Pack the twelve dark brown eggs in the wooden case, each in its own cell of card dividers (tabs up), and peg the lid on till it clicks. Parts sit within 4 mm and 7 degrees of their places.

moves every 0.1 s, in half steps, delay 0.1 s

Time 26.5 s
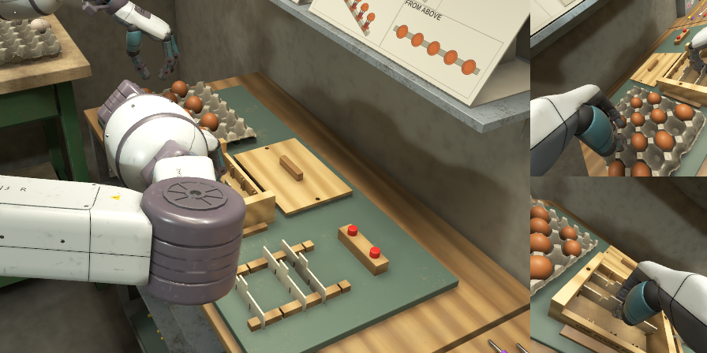C535 R470681495505600502587494549000t521550653i529568654m506569654e484608373 L438654572500600500401500486019t521461653i529422655m505422654e299616572

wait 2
Rt501511496i500492497m501496498
Rt500504499i500497499m500499499
Rt500499500i500501500m500501500
hold
Rt500499500i500501500m500501500
Ri500501500m500501500
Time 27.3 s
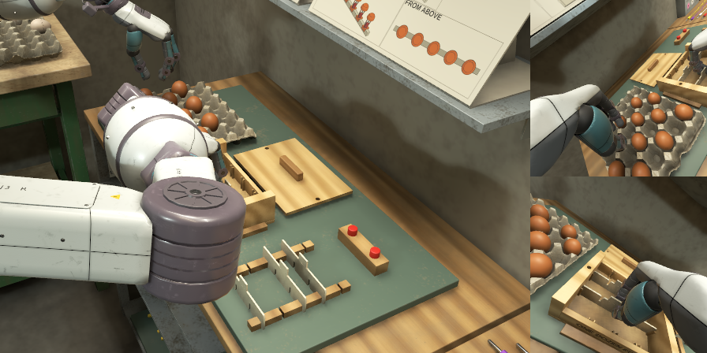C535 R470681495505600502587494548002t521548653i529569655m506570654e484608373 L438654572500600500401500486019t521461653i529422655m505422654e299616572

Rt500497500i500503500m500503500
Rt500492500i500506500m500506500
Rt500491500i500507500m500507500
hold
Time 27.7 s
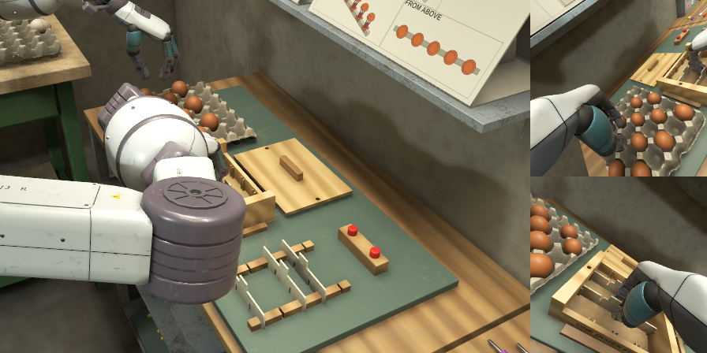C535 R470681495505600502587494548011t521543653i529574655m506575654e484608373 L438654572500600500401500486019t521461653i529422655m505422654e299616572

Rm500502500
hold
R500496500
R500472500
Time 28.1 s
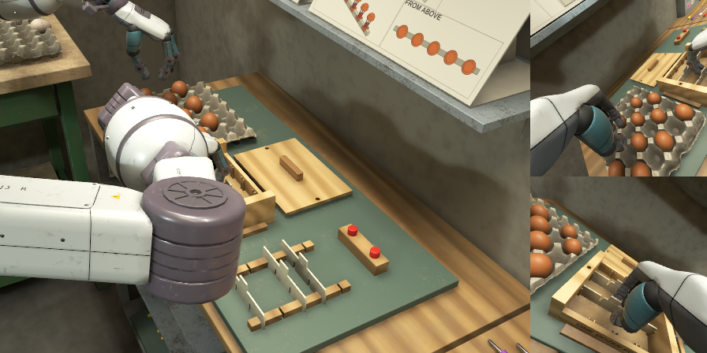C535 R470681495505600502587494548019t521538653i529578655m506578654e484608373 L438654572500600500401500486019t521461653i529422655m505422654e299616572

R501442498
R504420486e505454481
R510418470e506450462
R524442440499500502500e502464430
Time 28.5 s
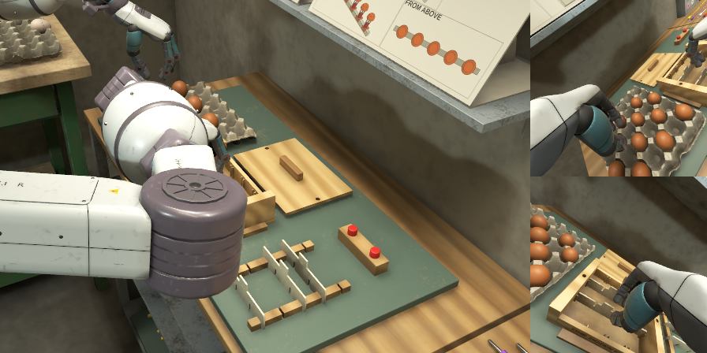C535 R471668493506600502587494549019t521538653i529578655m506578654e485600369 L438654572500600500401500486019t521461653i529422655m505422654e299615572

R533478414e497484402
R541494401499500504500e491490386 L502498499
R540502399e485494384
R539500401499500504500e479494385
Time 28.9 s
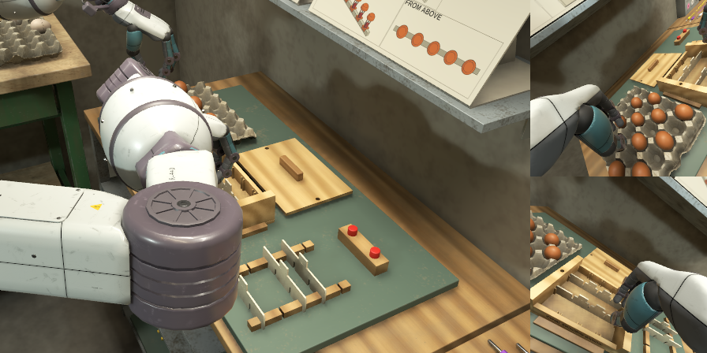C535 R478663475504600502587496549019t521538653i529578655m506578654e484598347 L438654572500600500401500486019t521461653i529422655m505422654e299615572

R539500401e473494383
R539500401497498503500e468492388
R539502401e463494391
R539500401e457494391
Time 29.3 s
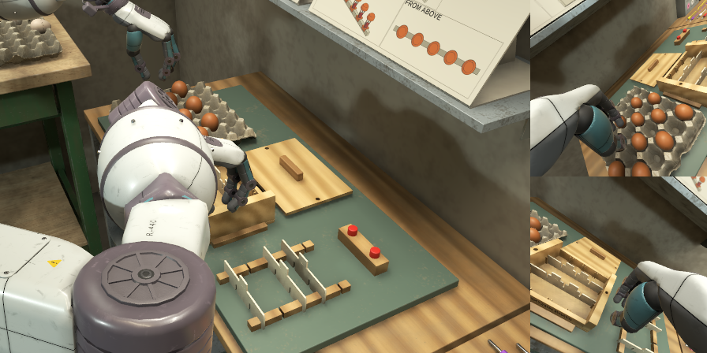C535 R486663454502600501587498550019t521538653i529578655m506578654e477596323 L438654572500600500401500486019t521461653i529422655m505422654e299616572

R539502401499500502500e451494396
R538506405499500504500e450494408
R534512412e451498419
R524524440
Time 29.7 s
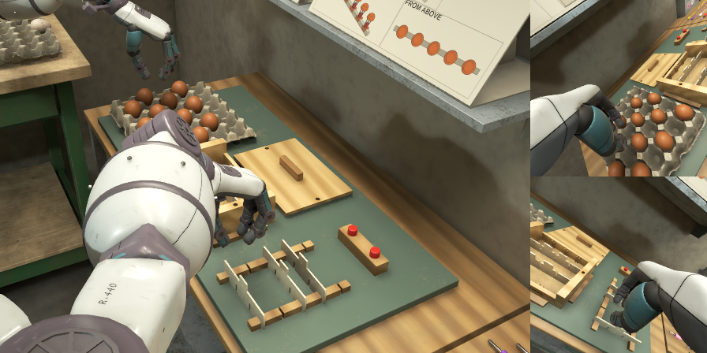C535 R494664434501600501587499550019t521538653i529578655m506578654e467595303 L438653572500600500401500486019t521461653i529422655m505422654e299616572

R512534470
R505530491
R502518499
R500506500
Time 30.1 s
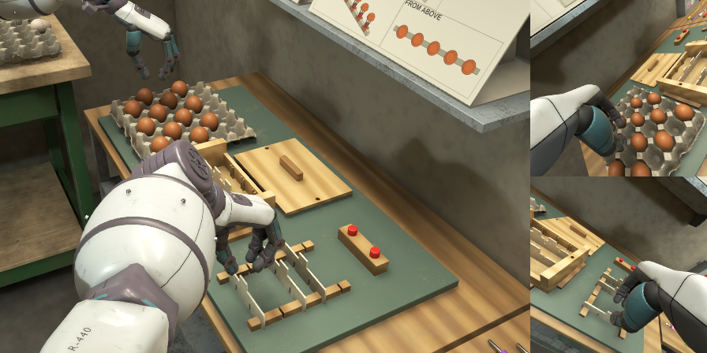C535 R496670428500600501587500550019t521538653i529578655m506578654e464597299 L438654572500600500401500486019t521461653i529422655m505422654e299616572

R500504500
hold
hold
hold
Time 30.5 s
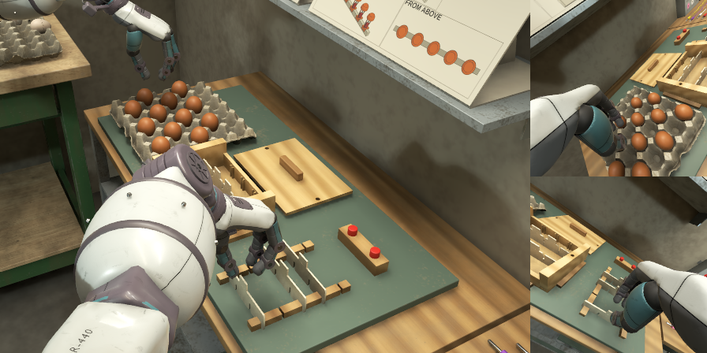C535 R496670428500600501587499550019t521538653i529578655m506578654e464597299 L438653572500600500401500486019t521461653i529422655m505422654e299616572

R498516501498500501500t500505500i500496500m500497500
R498532499t500506500i500495500m500496500
R498540499t500506500i500494500m500496500
R500538500t500505500i500494500m500496500
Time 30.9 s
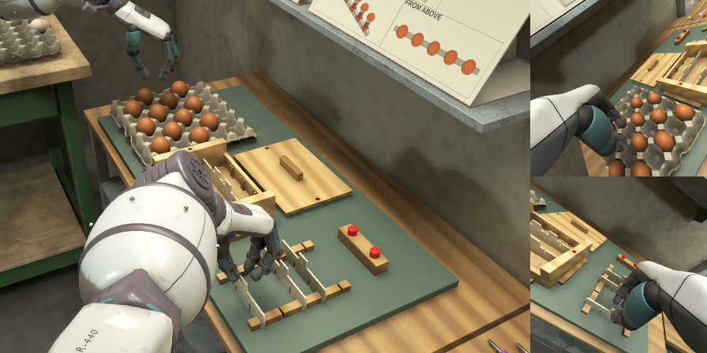C535 R496676428500600499587501550010t521544653i529573655m506574654e465599301 L438654572500600500401500486019t521461653i529422655m505422654e299616572

R500534500t500505500i500494500m500496500
R500530500t500505500i500494500m500495501
R498518499t500505499i500495499m500495500
Rt500500499i500499499m500495500
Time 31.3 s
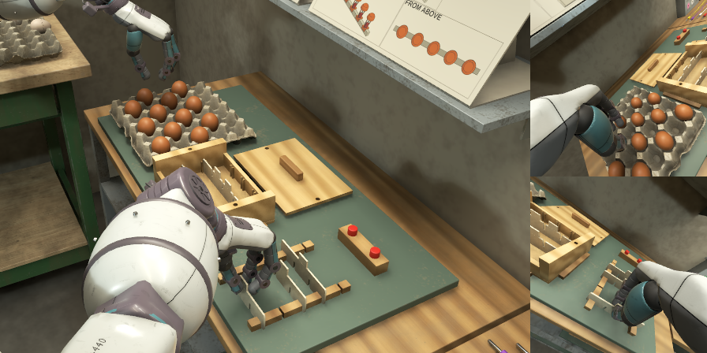C535 R496681428500600499587501550000t521548654i529568655m506569655e465601301 L438654572500600500401500486019t521461653i529422655m505422654e299616572

Rt500505498i500495498m500499499
Rt501512496i500491497m500498498
Rt502518494i500488496m501497497
Rt502518494i500488496m501496498
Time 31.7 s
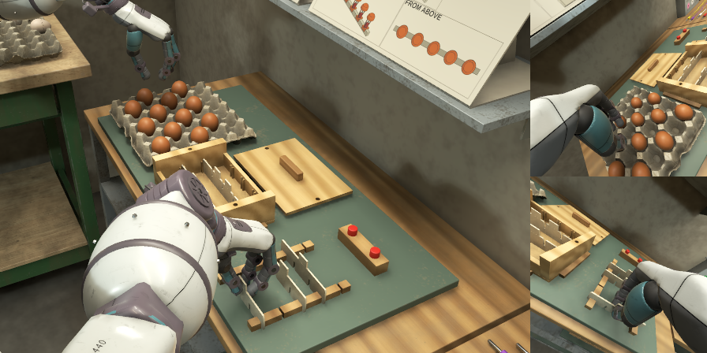C535 R496682428500600499587501550000t521549653i530567655m506568654e465601301 L438654572500600500401500486019t521461653i529422655m505422654e299616572

hold
Ri499487495
R500496500e501492502
R500470500e499482496
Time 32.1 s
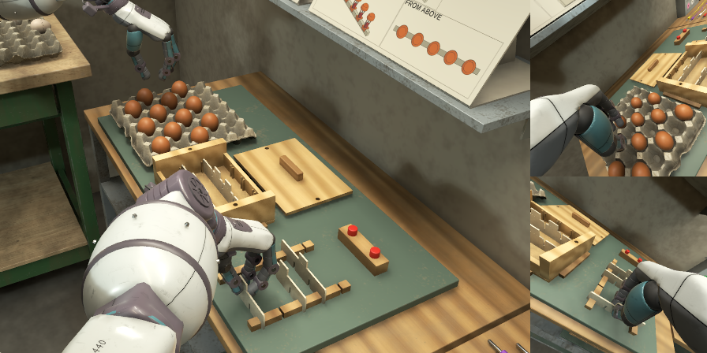C535 R496681428500600500587501550000t522549653i530567655m506568654e465601301 L438654572500600500401500486019t521461653i529422655m505422654e299616572

R499438502
R499410504500498500500
R497402512500494500500
R489426532500480500500
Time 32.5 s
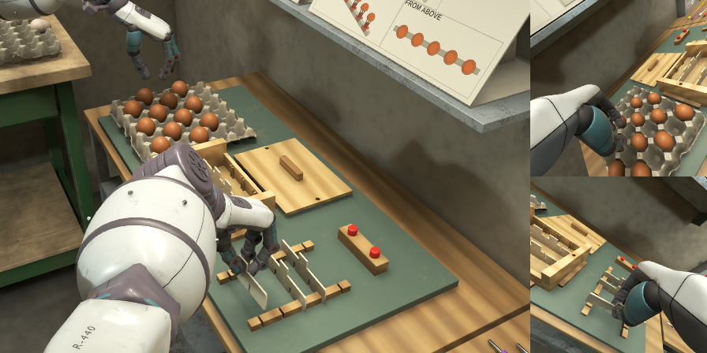C535 R496665429500600500586500551000t521549653i530566655m506568654e465596300 L438653572500600500401500486019t521461653i529422655m505422654e299616572

R481462555500468500500e518486526
R480490565502464501500e522494535
R482498568502462501500e523496537
R479502565502462501500e523498539
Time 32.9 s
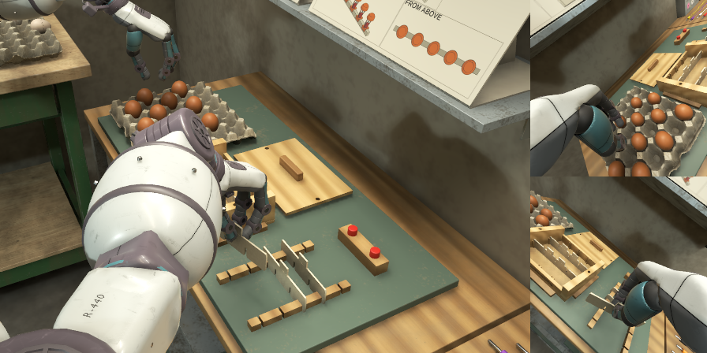C535 R492660441500600500571500571000t521549653i530566655m506568654e469594306 L438653572500600500401500486019t521461653i529422655m505422654e299615572

R476500566502462499500e524502544
R478498567502462499500e524500544
R478502567502462501500e524498544
R480502567504464501500e522498547
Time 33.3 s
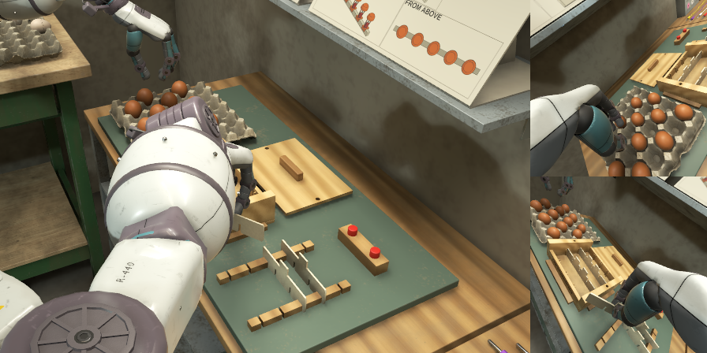C535 R487660455500600501548499588000t521549653i530566655m506568654e474594316 L438654572500600500401500486019t521461653i529422655m505422654e299616572

R480500567504464501500
R479500565502462501500
R479498565502462499500
R479500565502462499500
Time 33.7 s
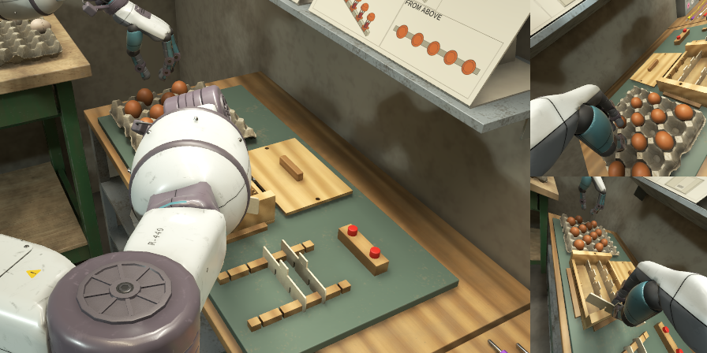C535 R482660469500600503523497597000t521549653i530566655m506568654e479594328 L438653572500600500401500486019t521461653i529422655m505422654e300616572

R479502565502462501500e519502561
R480500567502462501500e519500569
R480500567502464501500e517502569
R478500567502464501500e514510570
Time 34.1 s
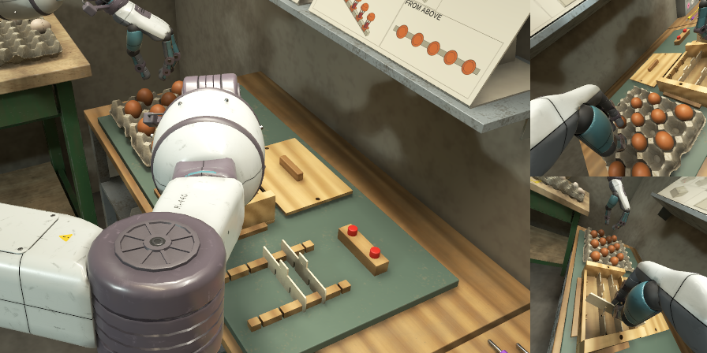C535 R478660483499600504495496600000t521549653i530566655m506568654e483594342 L438654572500600500401500486019t521461653i529422655m505422654e300616572

R478498567502462499500e512512570
R479500565504462499500t503516495e510516571 L500500500
R479502565502462501500
R479502565502464501500
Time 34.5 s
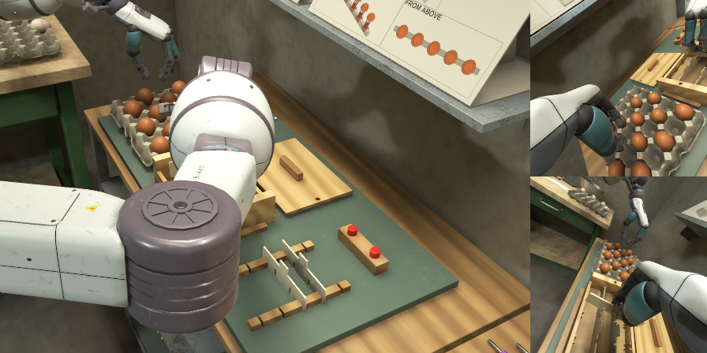C535 R473660497498600505468495595000t522549653i530566655m506568654e485598358 L438653572500600500401500486019t521461653i529422655m505422654e300616572

R480506561502466499500
R486522544502476499500
R493532527500486500500
R497530510500494500500
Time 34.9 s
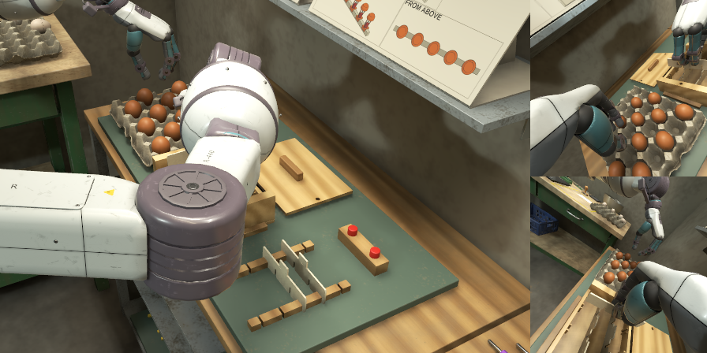C535 R470664507498600505451494587000t522549653i530567655m506568654e485604370 L438654572500600500401500486019t521461653i529422655m505422654e300616572

R499514502e500502508
R501506498
hold
hold
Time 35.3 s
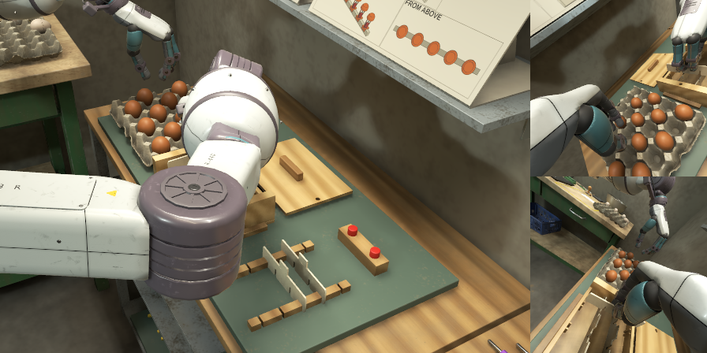C535 R470666507498600506451494587000t522549653i530567655m506568654e485604371 L438653572500600500401500486019t521461653i529422655m505422654e300616572

R500502500
hold
hold
hold
R500504500500502500500
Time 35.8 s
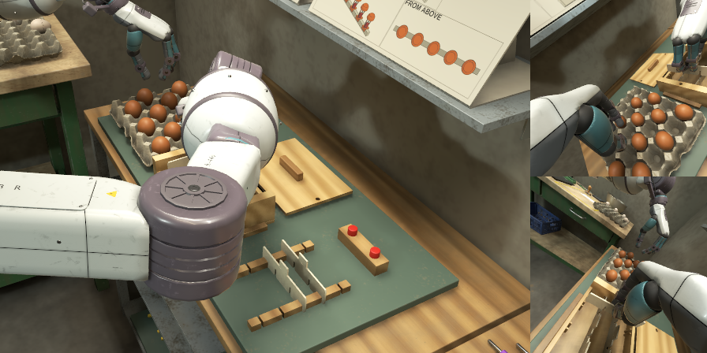C535 R470666507498600506451494587000t522549653i530567655m506568654e485604371 L438653572500600500401500486019t521461653i529422655m505422654e300616572

R500508500498504499500
R501514498498506499500
R500518500498506499500
R501524498
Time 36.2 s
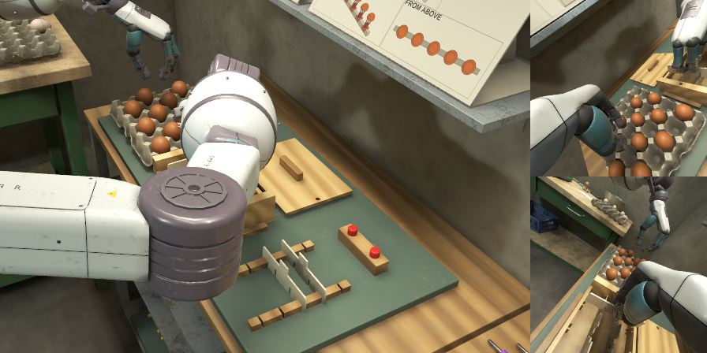C535 R470669507498600505454495589000t522549653i530567655m506568654e485605371 L438653572500600500401500486019t521461653i529422655m505422654e300616572

R500528500
R500532500
R500532500e498514499
R498534499e498510499
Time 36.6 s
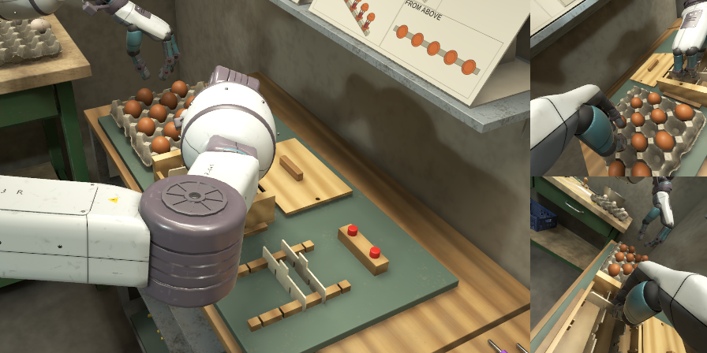C535 R470675507498600504454495589000t522549653i530566655m506568654e484608371 L438654572500600500401500486019t521461653i529422655m505422654e300616572

R498530499
R499518498
R501508498t504517494
hold
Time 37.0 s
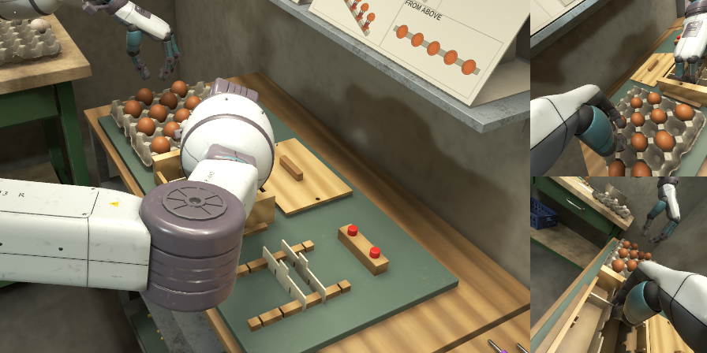C535 R470679507498600505454495589000t522549653i530566655m506568654e484609371 L438653572500600500401500486019t521461653i529422655m505422654e299615572

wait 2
Rt503513496i499490496m500497499
Rt501504499i500497499m500499500
Rt500499500i500501500m500501500
hold
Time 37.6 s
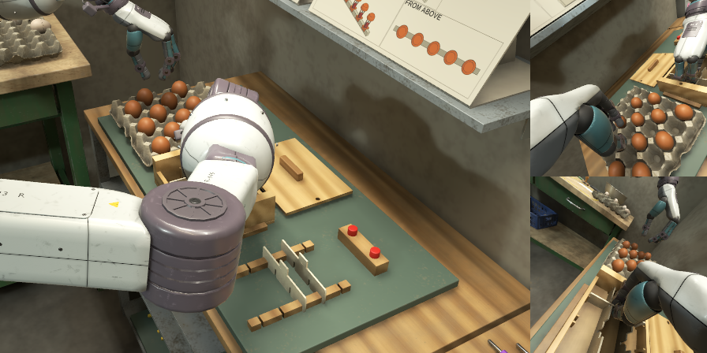C535 R470679507498600505454495589000t522548654i530567655m506569654e484609371 L438653572500600500401500486019t521461653i529422655m505422654e299615572

Rt500499500i500501500m500501500
Rm500501500
Rt500497500i500503500m500503500
Rt500493500i500507500m500506500
Rt500494499i500506499m500507500
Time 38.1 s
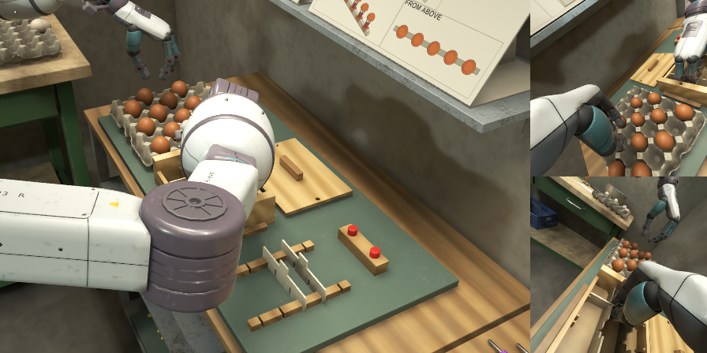C535 R470680506498600505454495589007t521544654i530571655m506572654e484609371 L438653572500600500401500486019t521461653i529422655m505422654e300615572

Rt500497500m499507501
Rm499507501
hold
R497494503m500506501
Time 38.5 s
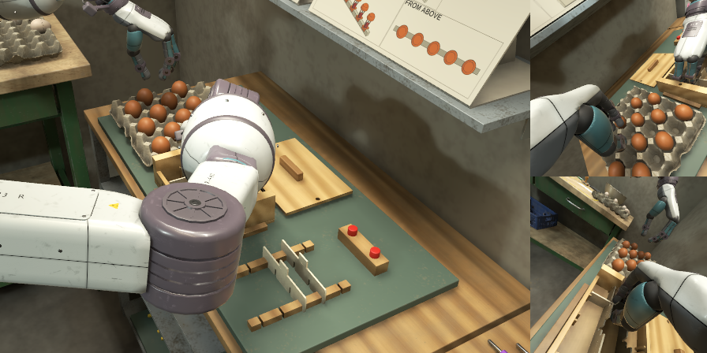C535 R470679506498600505454495589014t521541654i530575654m506576654e484609371 L438653572500600500401500486019t521461653i529422655m505422654e300615572

R497468503500500500500
R499438502500502500500
R509422488500510500500m500501501e506454479
R522428471498518501500m500496500e505448464
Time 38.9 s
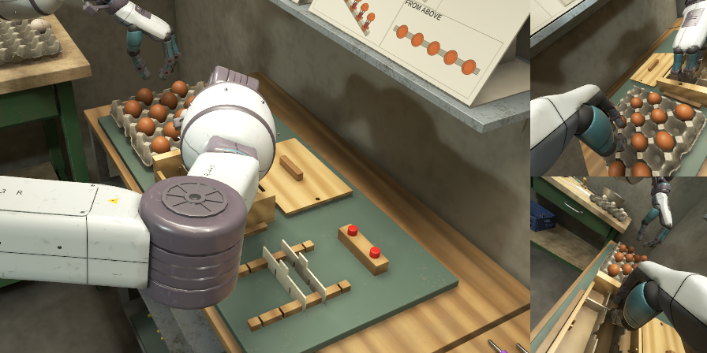C535 R471669506498600505457495590017t521541654i530575654m506581655e485604369 L438654572500600500401500486019t521461653i529422655m505422654e299615572

R537452456498528501500m500495500
R543484447498536501500m500495499
R546500444500538500500
R546500444500538500500m500499500e494478430
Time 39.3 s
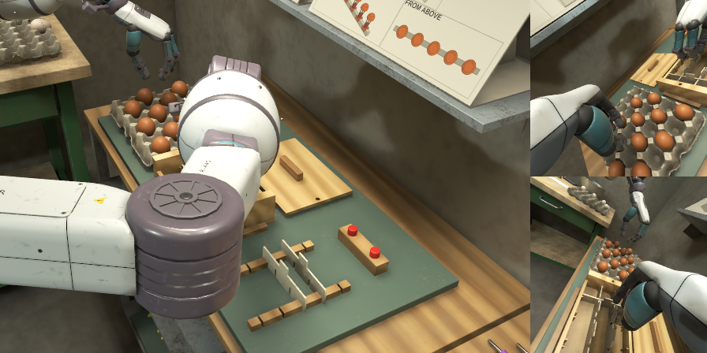C535 R479663496499600504480496598014t521541654i530575654m506575654e485598356 L438653572500600500401500486019t521461653i529422655m505422654e299616572

R545500442498538499500
R544498443498538499500
R544502443498538501500
R548500445500538500500e488488443
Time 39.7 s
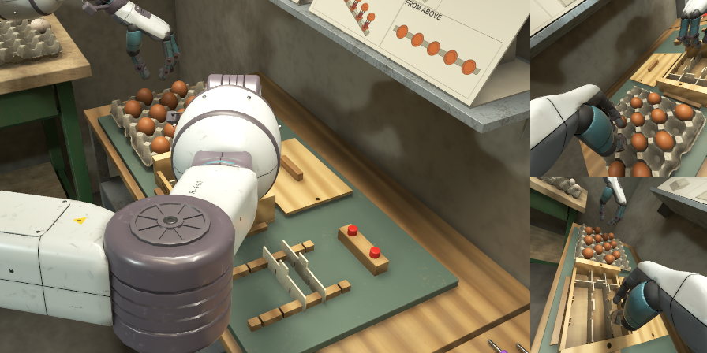C535 R489663483499600503508497600014t521541654i530575654m506575655e483595343 L438653572500600500401500486019t521461653i529422655m505422654e299616572

R546500444500538500500
R546500444498538499500
R544500443498538499500
R544500443498538499500
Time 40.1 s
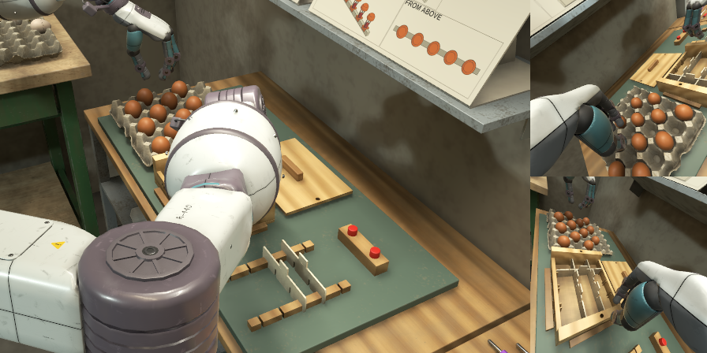C535 R499663472500600503535497594014t521541654i530575654m506575655e480594332 L438653572500600500401500486019t521461653i529422655m505422654e299616572

R544500443498538501500e488492461
R546500444498538501500
R546500444498538499500
R546500444498540499500
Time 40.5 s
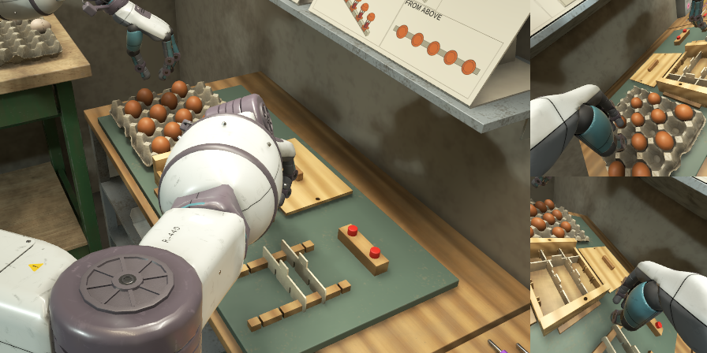C535 R508663460500600502560499580014t521541654i530575654m506575655e477593324 L438654572500600500401500486019t521461653i529422655m505422654e300616572

R546500444498540499500
R546500446498538499500e490498477
R544504445496536499500e491494479
R543510449496534499500
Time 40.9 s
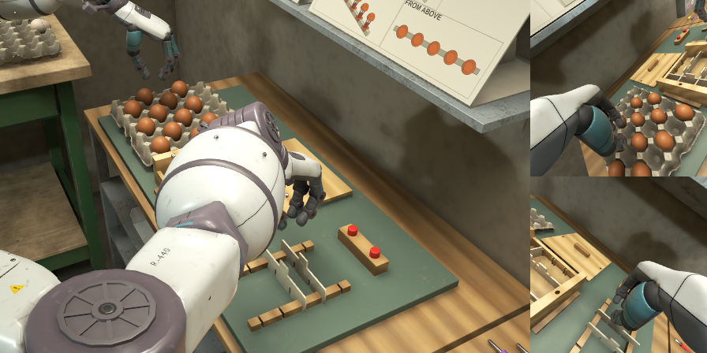C535 R518663448500600501580499560014t521541654i530575654m506575655e475593318 L438653572500600500401500486019t521461653i529422655m505422654e299615572

R528526464498524499500
R518536480498514499500
R506534491498506499500
R502518499
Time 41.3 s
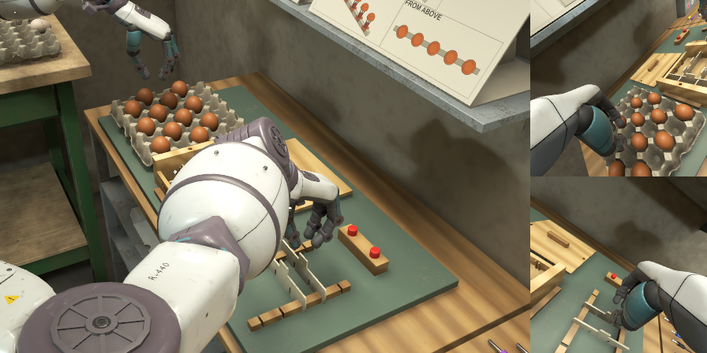C535 R522669442500600500587500550014t521541654i530575654m506575655e475595317 L438653572500600500401500486019t521461653i529422655m505422654e299616572

R499506502
hold
R498502499
hold
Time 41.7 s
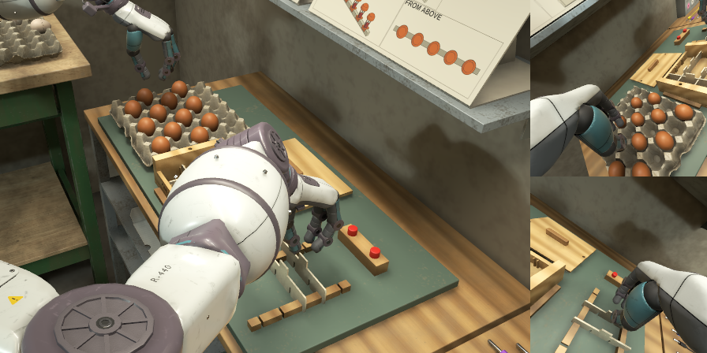C535 R522670443500600500587500550014t521541654i530575654m506575655e475596317 L438653572500600500401500486019t521461653i529422655m505422654e300616572

R500502500
hold
hold
R500516500
R500532500
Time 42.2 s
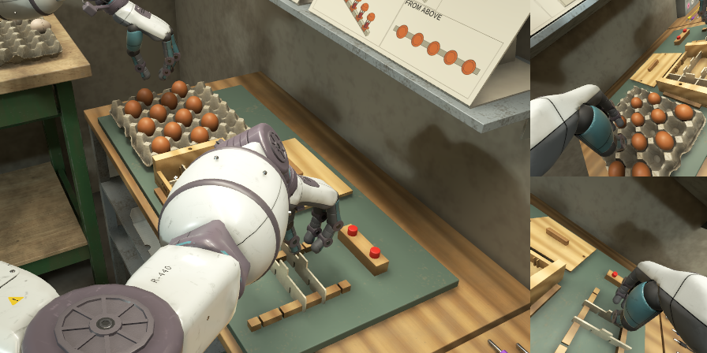C535 R522671443500600500587500550014t521541654i530575654m506575655e475596318 L438653572500600500401500486019t521461653i529422655m505422654e300616572

R500540500e501506502
R502536501
R500534500
R498530501
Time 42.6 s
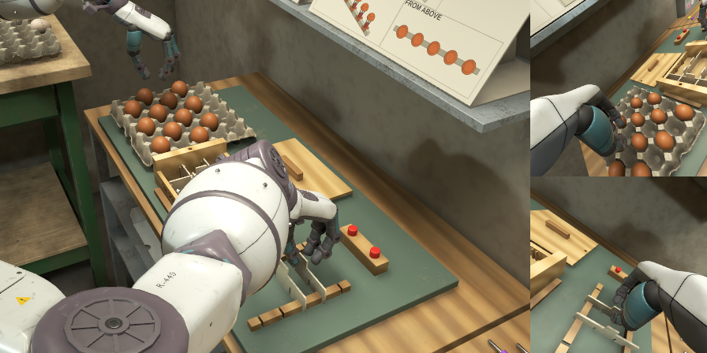C535 R522679443500600500587500550014t521541654i530575654m506575655e475598319 L438654572500600500401500486019t521461653i529422655m505422654e300616572

hold
R500504500
hold
hold
Rt500505499i500498500m500496500
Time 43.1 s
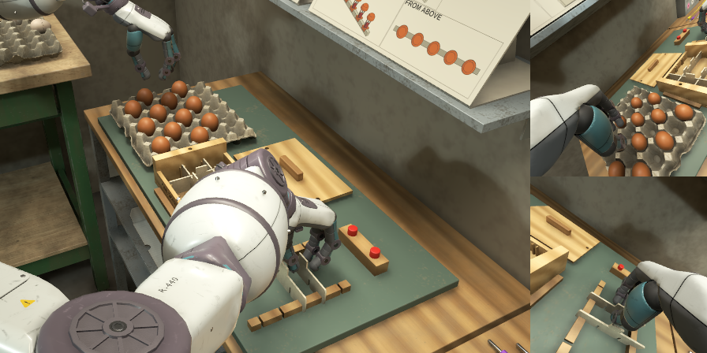C535 R522681443500600500587500550014t521541654i530575654m506575655e475599319 L438653572500600500401500486019t521461653i529422655m505422654e300616572

Rt500506500i500496501m500495500
Ri500496500m500495500
Rt500504500i500495500m500495500
Rt500505500i500494500m500495500
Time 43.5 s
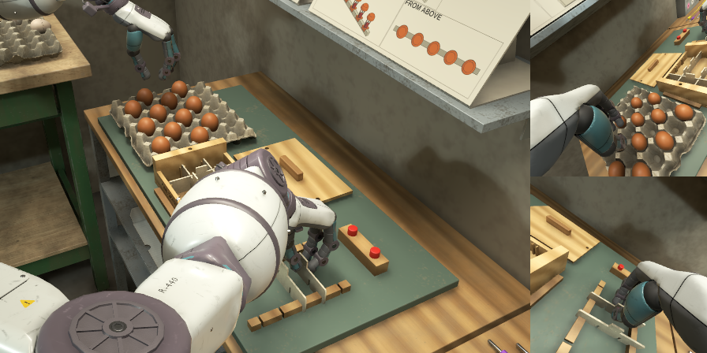C535 R522681443500600500587500550003t521547654i530571655m506569655e475599319 L438653572500600500401500486019t521461653i529422655m505422654e300616572

Rt500505500i500495500m500495500
Rt500503499i499498499m500498499
Rt501510496i499495497m500497497
Rt502516494i499492496m500495497
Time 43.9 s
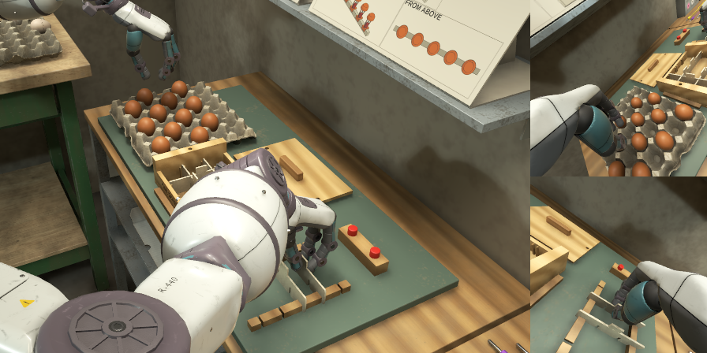C535 R522681443500600500587500550000t521548654i530568654m506568655e475599319 L438653572500600500401500486019t521461653i529422655m505422654e299616572

Rt502517494i500490496m501494497
R500500500
hold
hold
R500470500
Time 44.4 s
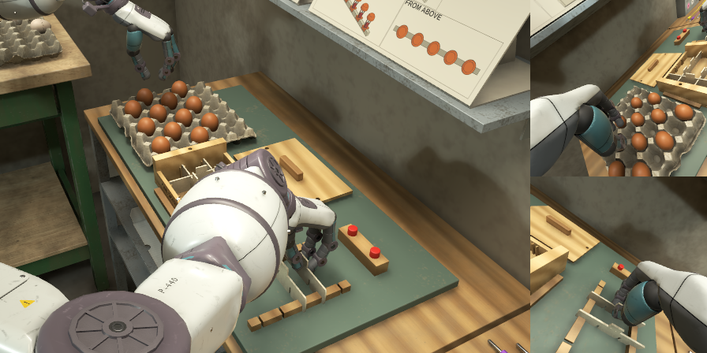C535 R522681443500600500587500550000t522549653i530567654m506568655e475599319 L438653572500600500401500486019t521461653i529422655m505422654e299616572

R500436500
R497406503502498501500e495466486
R492404508502494501500e496466491
R482426522500482500500e499474496
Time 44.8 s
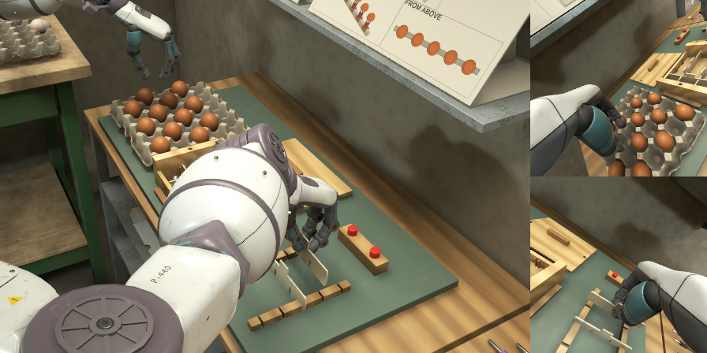C535 R522665443500600501586499551000t522549653i530567654m506568655e474594317 L438653572500600500401500486019t521461653i529422655m505422654e300615572

R470462535500470500500e503486505
R463492544500464500500e507494514
R463496546502462501500
R461500544502462501500
